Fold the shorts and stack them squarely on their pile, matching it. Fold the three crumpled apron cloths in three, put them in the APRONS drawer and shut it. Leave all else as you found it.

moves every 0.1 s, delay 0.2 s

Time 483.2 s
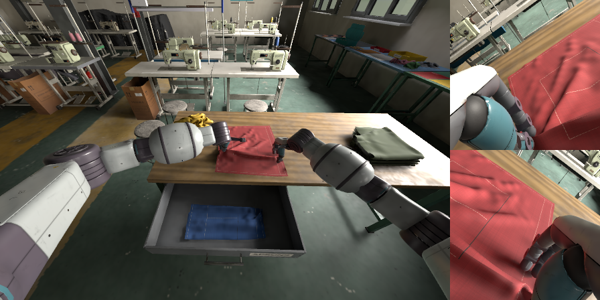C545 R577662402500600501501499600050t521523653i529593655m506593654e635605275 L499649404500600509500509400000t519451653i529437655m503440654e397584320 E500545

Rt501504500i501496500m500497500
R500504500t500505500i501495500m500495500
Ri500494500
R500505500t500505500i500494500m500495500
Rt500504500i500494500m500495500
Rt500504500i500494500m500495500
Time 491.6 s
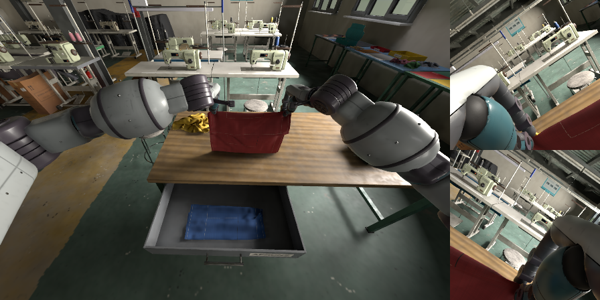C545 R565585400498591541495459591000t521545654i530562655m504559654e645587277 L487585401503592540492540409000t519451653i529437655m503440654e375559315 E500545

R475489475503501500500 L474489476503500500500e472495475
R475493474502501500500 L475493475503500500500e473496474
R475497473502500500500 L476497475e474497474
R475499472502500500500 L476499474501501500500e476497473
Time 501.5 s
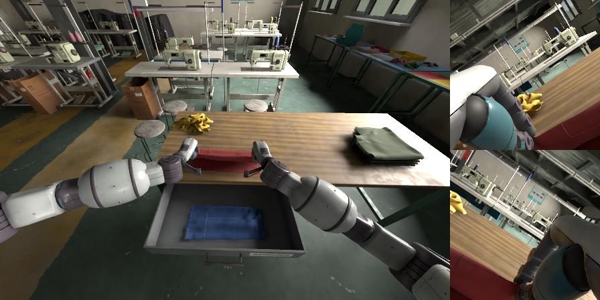C545 R539644386500585552500448585000t521545654i530562655m504559654e628622260 L461646391507585552488552416000t519451653i529437655m503440654e356588283 E500545

hold
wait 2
R500495502 L501495502
R500490504 L501490504
R501485507499500500500e502493511 L501484507
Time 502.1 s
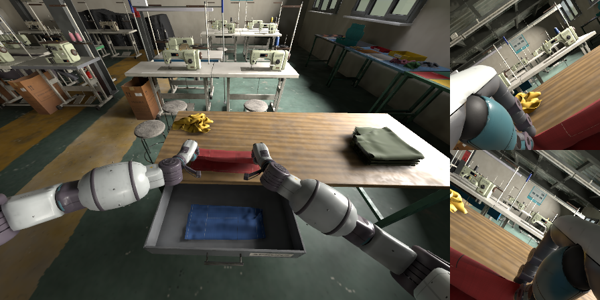C545 R539646384500585552500448585000t521545654i530562655m504559654e628622259 L461647390507585552488552416000t519451653i529437655m503440654e356589282 E500545

R501483509e502491514 L501482509499500500500e500489509
R501480512499500499500e501490516 L501479512498500500500e501486512
R501479514498500499500 L501479514e502487512
R500480516 L501480516498500500500
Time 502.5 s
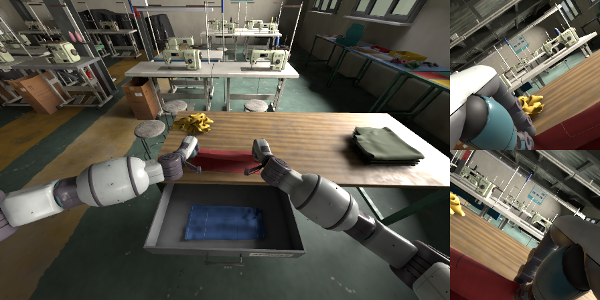C545 R539640387500586552500448586000t521545654i530562655m504559654e629620262 L461641392507585552488552416000t519451653i529437655m503440654e356586284 E500545

R500480517498500500500 L500480518498500500500
R500480519498500500500 L500479520498500501500
R500481521498500500500 L500481521498500500500
R500486523498500500500 L500485522498500500500
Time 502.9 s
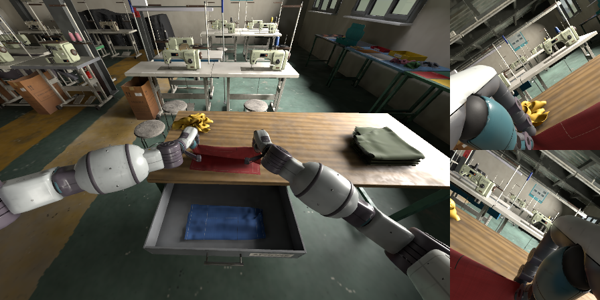C545 R539632393500587550500450587000t521545654i530562655m504559654e628616269 L462632399507587550488550414000t519451653i529437655m503440654e357581289 E500545

R500490524e493491518 L500491523498500500500e508490514
R501494525499500500500 L500494524498500500500
R501497525499500500500 L500497525
R501500522 L500499523499500500500
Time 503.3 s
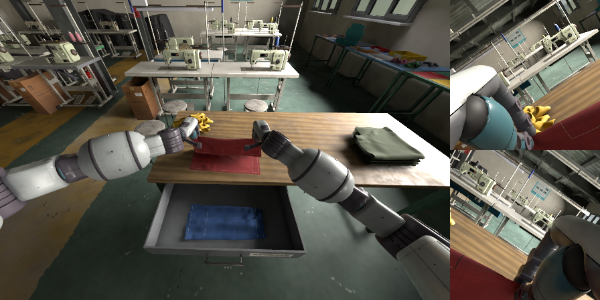C545 R539626402501588547500453588000t521545654i530562655m504559654e625613278 L462627408507588547488548413000t519450653i529437655m503440654e360577294 E500545

R500499520499500501500 L501499521
R501499517 L501498517
R501499513 L501499512500500501500
L501500506e503496505
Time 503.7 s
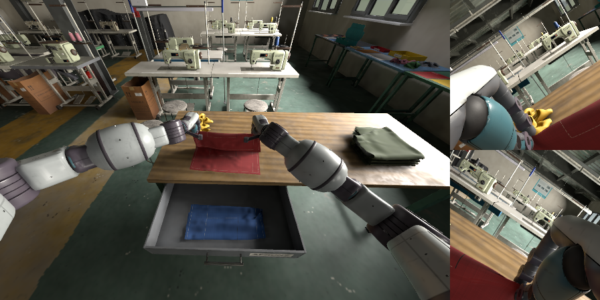C545 R540625412500589546500454589000t521545654i530562655m504559654e621612283 L462626417507589545488546412000t519450653i529437655m503440654e364576299 E500545

R500499502 L500500502500500500500
hold
hold
hold
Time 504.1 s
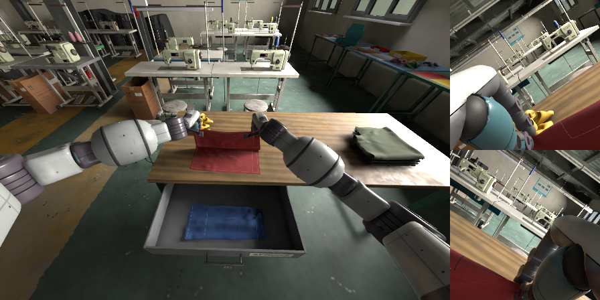C545 R540625415500589545500455589000t521545654i530562655m504559654e620611285 L462626421506589545488546412000t519450653i529437655m503440654e366575301 E500545

hold
hold
hold
hold
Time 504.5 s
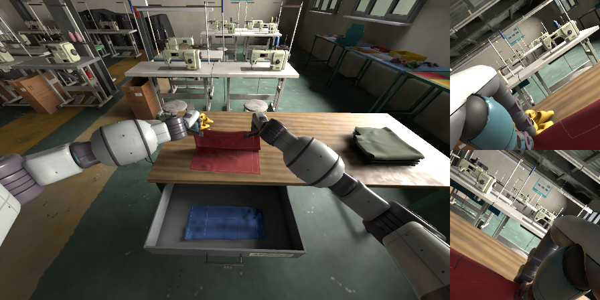C545 R540625415500589546500454589000t521545654i530562655m504559654e620611285 L462626421507589545488546412000t519450653i529437655m503440654e366575301 E500545

hold
R500501500 L500500501
R501503503501501500500 L500502504501500500500
R501506506502501500500 L501504508502500500500
R501509508503501500500e498502500 L501507511503500500500
R502512508503501499500e498504498 L501509511503501500500
R502516504504500499500e497508494 L501512505504501499500
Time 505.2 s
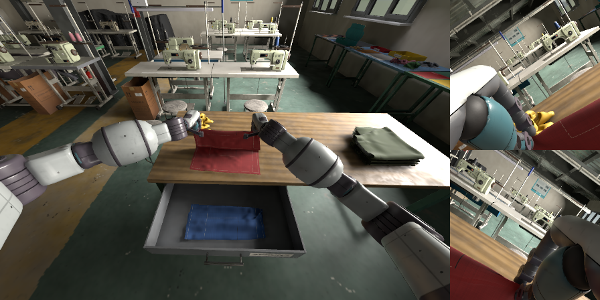C545 R540626416500588547501453588000t521545654i530562655m504559654e619612285 L462627422507588546488547413000t519450653i529437655m503440654e366576302 E500545

R500520499504500500500e497513489 L500513499504500499500
R500516494504500500500 L500511494504500499500
R500510490504501500500 L500507491504500500500
R500505485 L500505486503501500500
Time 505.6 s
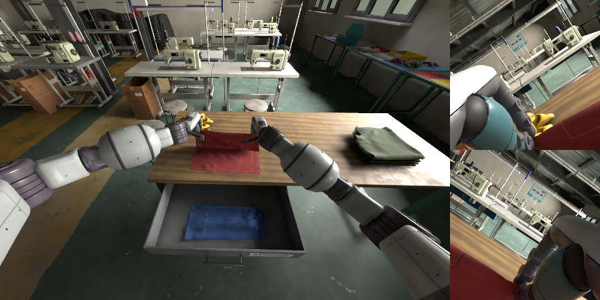C545 R541632418501586551501449586000t521545654i530562655m504559654e618615283 L463632425508586550487551415000t519450653i529437655m503440654e368581301 E500545

R500505480502501500500 L500503482502501500500
R500502479503500500500 L499501480502500499500
R499502478 L499501479502500499500e491503488
R499501479502501500500 L500502479e491501489
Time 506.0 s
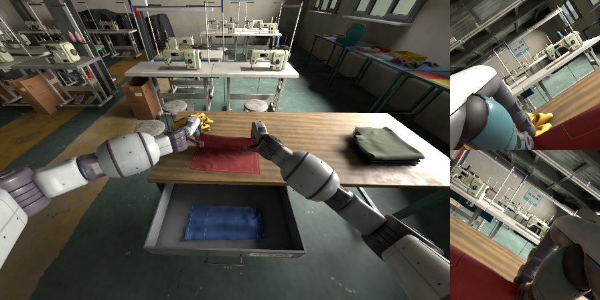C545 R541635413502584554502446584000t521545654i530562655m504559654e619619277 L463633420508584554487554417000t519450653i529437655m503440654e366584297 E500545

R499500479 L499501481502500500500e491501489
R499502479 L498502481
R499501480501500499500e508501488 L499503480501501500500i499524488
R499501480e507501488 L499501481
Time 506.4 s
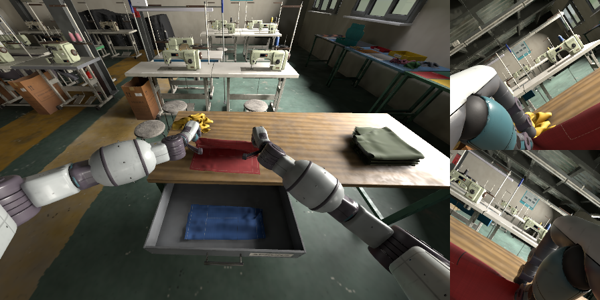C545 R540636404501582557502443582000t521545654i530562655m504559654e621622271 L462633412509582556487557419000t518451653i529438654m503439654e362585292 E500545

R498501479501500500500e506502488 L497502481501500500500
R498501481501501500500e505503488 L497502481501500500500
R498502482501501500500 L498501481
R499501484502500500500 L498502484501500500500
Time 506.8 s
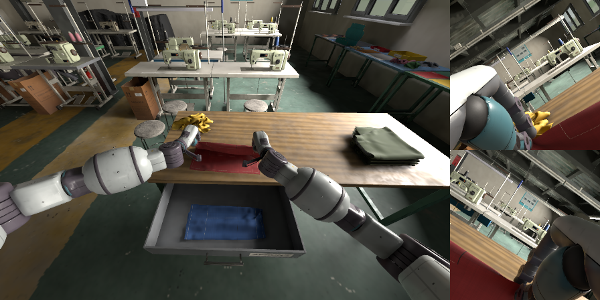C545 R539636395502581558502442581000t521545654i530562655m504559654e624622265 L462634403509581557487558420000t517450652i530439654m503438655e358586287 E500545

R500506484 L500506484501500500500
R499509485501500500500 L500511485502500500500
R498512486501500500500 L499513487
R498514488502500500500 L498516489501500499500
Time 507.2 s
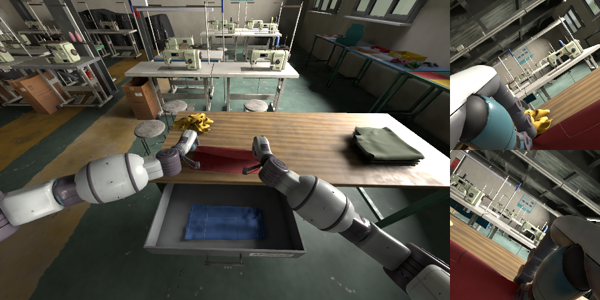C545 R539637388502580560502440580000t521545654i530562655m504559654e626624260 L461635396510581558487559420000t517450652i530439654m503438655e356588283 E500545

R499513490 L498514491501500499500
R499511493 L499513492501500500500e499505495
R500509495 L500509495e500502497
L500505498501500500500e500501499
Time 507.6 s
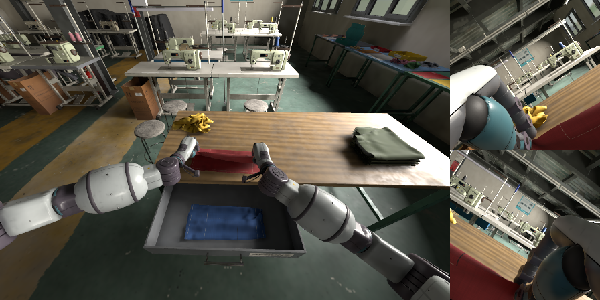C545 R539642383502579561502439579000t521545654i530562655m504559654e626626254 L461641391510579560487561422000t517450652i530439654m503438655e355591279 E500545

R500501499 L500502499e500501499
hold
hold
L500500500
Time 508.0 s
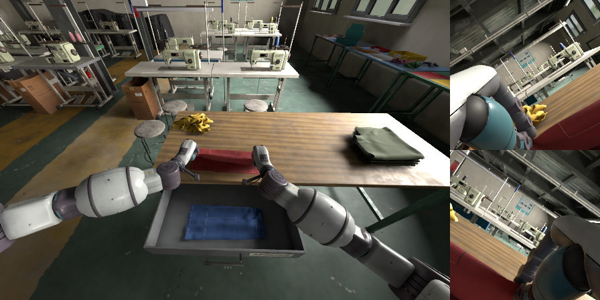C545 R538644382502579561502439579000t521545654i530562655m504559654e626627253 L461644390510579561487562422000t517450652i530439654m503438655e355592278 E500545

hold
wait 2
R500502498501500500500 L500503498
R500506496502500500500 L500506496501500500500
R500510492503500500500e500503490 L500511493502500500500
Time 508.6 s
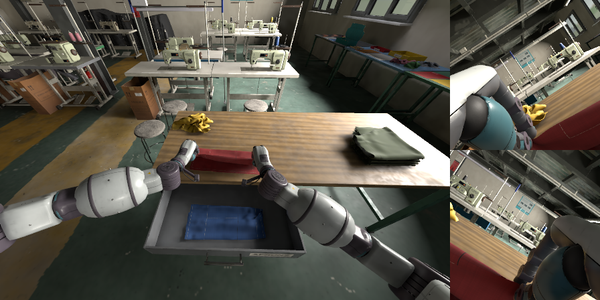C545 R538644382502579561502439579000t521545654i530562655m504559654e626627253 L461643390510579561487562422000t517450652i530439654m503438655e355592278 E500545

R500512491504500500500e500504488 L499513491503500500500
R500514490504500499500 L499516489504500499500
R500516491504500499500 L499517490504500499500
R500514492504500500500 L500517491504501499500
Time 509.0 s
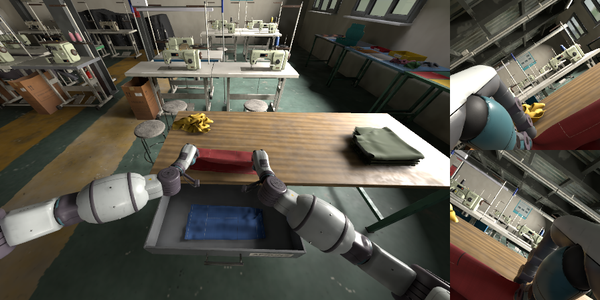C545 R538648379502576565502435576000t521545654i530562655m504559654e626628249 L460648387510577563487564424000t517450652i530439654m503438655e355595276 E500545

R500514492504500500500 L500516492504500499500
R500514493505501500500 L500517492505500499500
R499515494505500500500 L500517492505500499500e503511493
R499512496504500500500 L499514494504500500500
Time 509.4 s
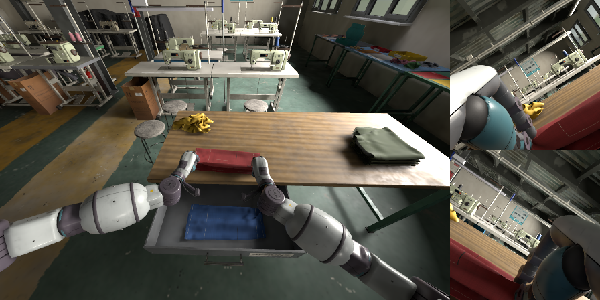C545 R538654375503573569502431573000t521545654i530562655m504559654e624631243 L460655383512573567488568428000t517450652i530440654m503438655e356600271 E500545

R500508497 L500509496
R500503499501500500500 L500505498501500500500
hold
R500501500
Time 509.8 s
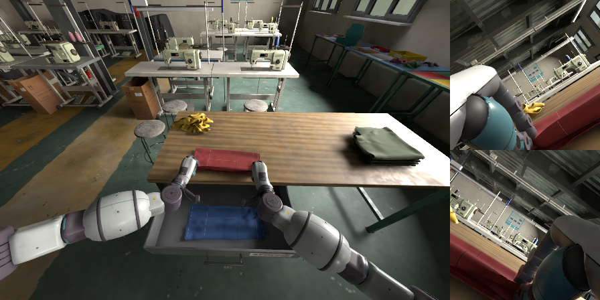C545 R538658374503569572502428569000t521545654i530562655m504559654e622634238 L460660381512570571488572431000t517450652i530440654m503438655e357603268 E500545

hold
hold
R500500497 L500500497
R500500494501500500500e504497498 L501500493
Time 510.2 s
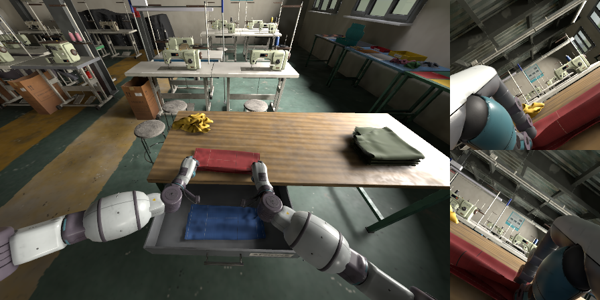C545 R538658374503569572502428569000t521545654i530562655m504559654e622634238 L460660381512570571488572431000t517450652i530440654m503438655e357604268 E500545

R501501490501499500500e506496494 L501501488501499499500
R501500488501498500500e506497491 L501500485502498499500
R501501486e506498489 L500501482
R501500486502499500500e506497490 L500501482502499500500
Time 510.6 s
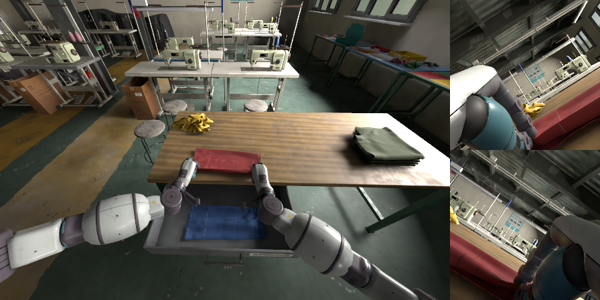C545 R538659371502569573501427569000t521545654i530562655m504559654e623634237 L460660377512569571489572432000t517450652i530440654m503438655e356604267 E500545

R501501486502499500500 L500501483502499500500
R501502487501499500500 L501502483501498500500
R500501490501499500500 L501501486
R500500493 L501500491501499500500
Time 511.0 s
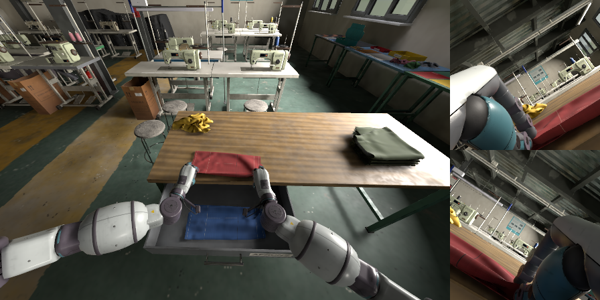C545 R538659365501567574500426567000t521545654i530562655m504559654e626632233 L460660370511567573490574433000t517450652i530440654m503438655e355605263 E500545

R500500496 L500500495
hold
hold
hold
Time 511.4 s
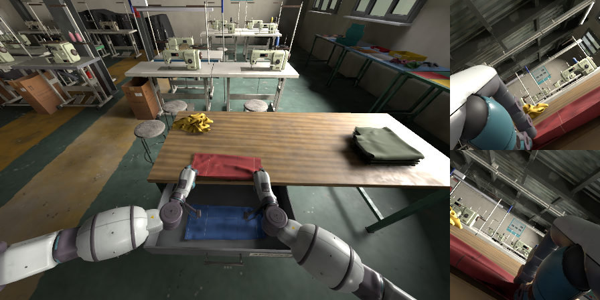C545 R538659363500567575499425567000t521545654i530562655m504559654e627632230 L460660367510567574491574434000t517450652i530440654m503438655e355606261 E500545

hold
R501500498500499501500 L500500496
R501500494501499501500 L500501492501499500500
R501501489 L500501485
R500502485502499500500 L501502480502498499500e499503493
R500501484 L501502478502498499500
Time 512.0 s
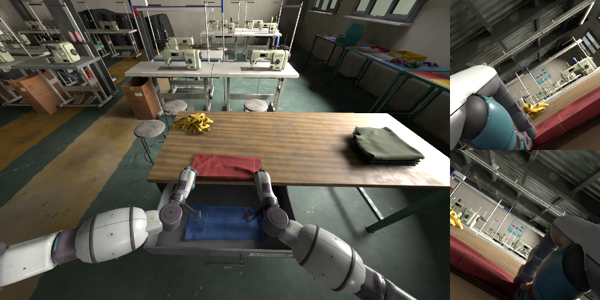C545 R539659362499566575500425566000t521545654i530562655m504559654e628631229 L460660365509566574491575434000t517450652i530440654m503438655e355607260 E500545

R500502484502499500500 L502503478502498500500
R501503484501499500500 L501503479501498500500
R501505484500498500500e508494491 L501504479500498500500
R501504487e507494494 L501503484500498500500
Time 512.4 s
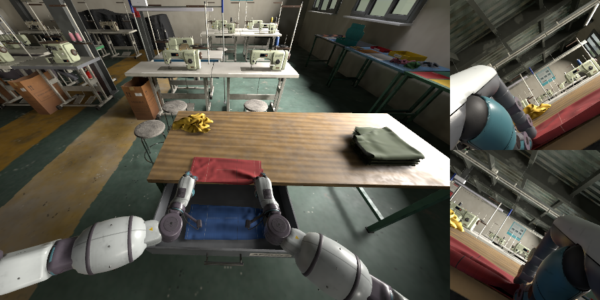C545 R539659356498565576499424565000t521545654i530562655m504559654e629631224 L461661357508565576493576436000t517450652i530440654m503438655e354608257 E500545

R501502492 L501503489
R500501497
L500501499
hold
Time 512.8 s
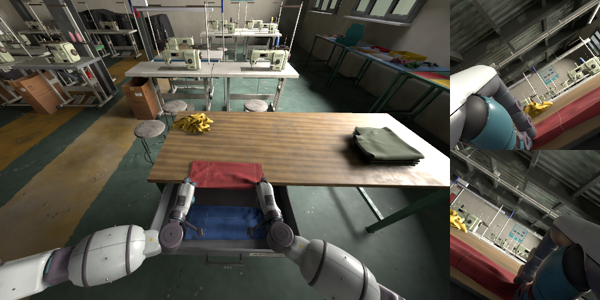C545 R539661350497564576498424564000t521545654i530562655m504559654e631629221 L461662350506564576495576436000t517450652i530440654m503438655e354609254 E500545

hold
R500500497500501500500 L500500496500499500500
R500500494 L500500493
R499501492501502500500 L500500491501498500500
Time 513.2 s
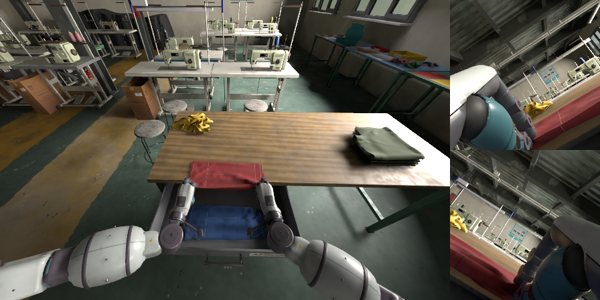C545 R539661350497565576498424565000t521545654i530562655m504559654e631629220 L461662349506565576495576436000t517450652i530440654m503438655e354610253 E500545

R500500493 L500500492
R500501495 L500501494500499500500
hold
hold
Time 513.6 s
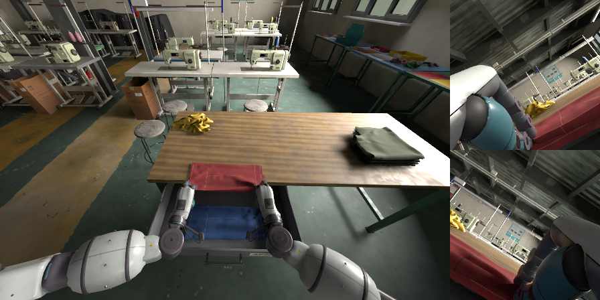C545 R539661347498564577499423564000t521545654i530562655m504559654e631630218 L461662346505564577496577436000t517450652i530440654m503438655e354611252 E500545

hold
R499500499 L500500500
R499500497t504530487i499485493m502499497 L500500499t507477490i499511494m503505496
R499500496499501500500t501498498i500516502m501523502 L500500498t505508500i500480503m502481501
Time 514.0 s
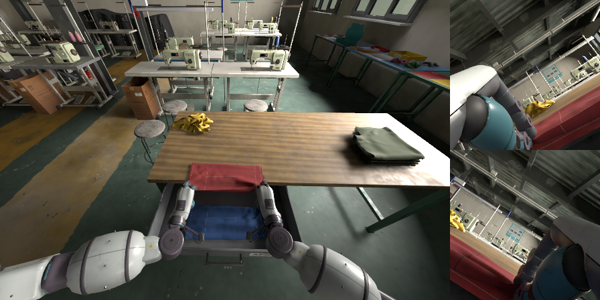C545 R539661347498564577499423564000t521545654i530562655m504559654e631630218 L461662346504564577496577436000t517450652i530440654m503438655e354611251 E500545

R500500496t500469500i499534501m500540502 L500500498t504535502i500460502m501467501e500498502
R500500497t501461500i499542499m500537501 Lt504542502i500456501m501460499
R500501497t500468500i499530498m502520499 L501500499t501533500i500473498m502473499
Rt500487499i500513498m502512499 Lt500514499
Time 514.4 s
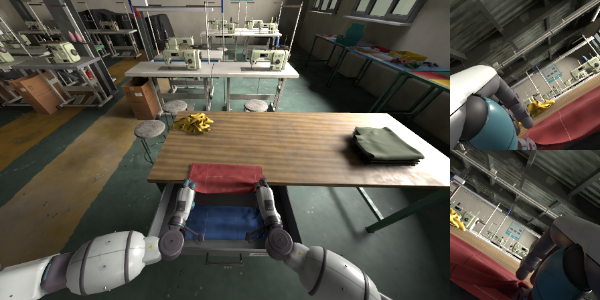C545 R538661345499565576500424565050t521522654i530593656m504594655e630630217 L461662345504564577496577436051t521477654i530404657m504407656e354610252 E500545

R499500498t500497500 Lt500503499m501497500
Rm500505500 L500499499
hold
L500500500
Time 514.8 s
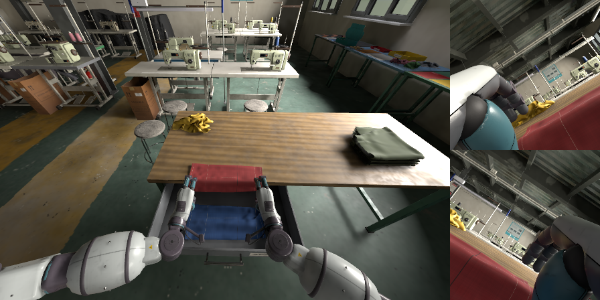C545 R538662344499565576500424565075t521510653i530606654m506605654e630630216 L461663345504564577496577436075t521490653i530394655m506394655e354611252 E500545

R500501500
hold
R500502500 L500501500
R500502500
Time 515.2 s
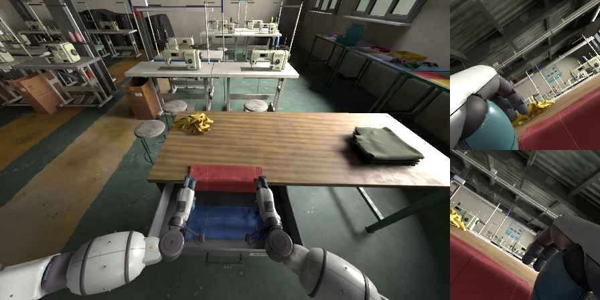C545 R538662344499565576500424565076t521510654i530606654m506606654e630630216 L461662345504564577496577436075t521489653i530394655m506394655e354611252 E500545

R500502500 L500502500
R500502500 L500502500
R500503500 L501502500
R500503500 L501502500
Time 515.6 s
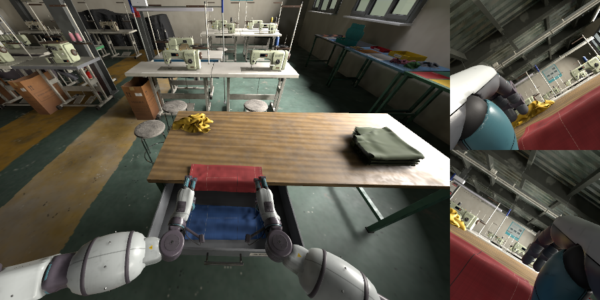C545 R538663344499565576500424565076t521510654i530606654m506606654e630630216 L461663345504564577496577436075t521489653i530394655m506394655e354611252 E500545

R500503500 L500502501
R500503500 L500502501
R500503500 L500502501
R500503501 L500503500
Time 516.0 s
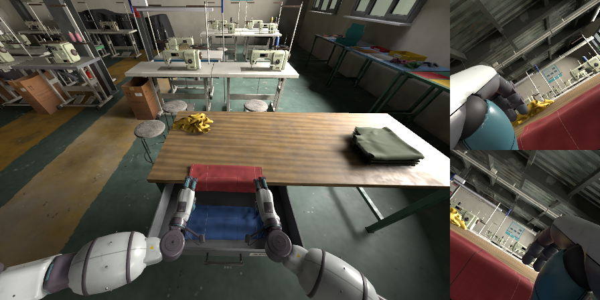C545 R538664344499565576500424565076t521510654i530606654m506606654e630630216 L461664345504564577496577436075t521489653i530394655m506394655e355611252 E500545

R500503501 L500503500
R500503501e500500503 L501503501
R500504500e500500503 L501503501
R500504500 L500504502
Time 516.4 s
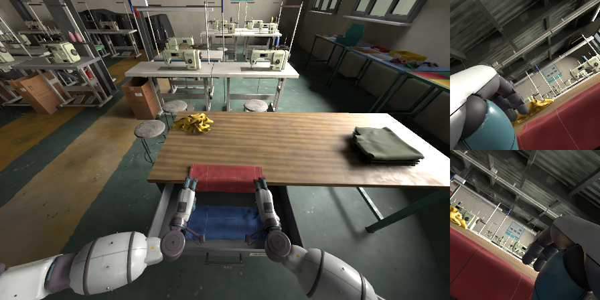C545 R538665345499565576500424565076t521510654i530606654m506606654e629631216 L461665345504564577496577436075t521489653i530394655m506394655e355612252 E500545

R500504500
L500502501
hold
hold
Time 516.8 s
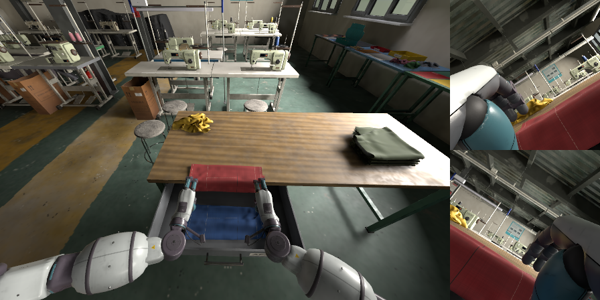C545 R538666345499565576500424565076t521510654i530606654m506606654e629631216 L461666346504564577496577436075t521489653i530394655m506394655e356612252 E500545

hold
Lt503479501i499495501m500481500
Lt503478502i501481498
Lt503478501i501481497m500480499
Lt502485499i502481496m500480497
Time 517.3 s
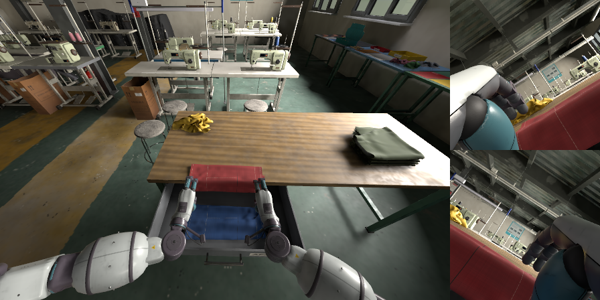C545 R538666345499565576500424565076t521510654i530606654m506606654e629631216 L462666346504564577496577436072t522479654i530391655m506384655e356613252 E500545

Lt501490499i502481494m500480496
Li501484494m500482495
Li501487495m500487497
Lm500491498
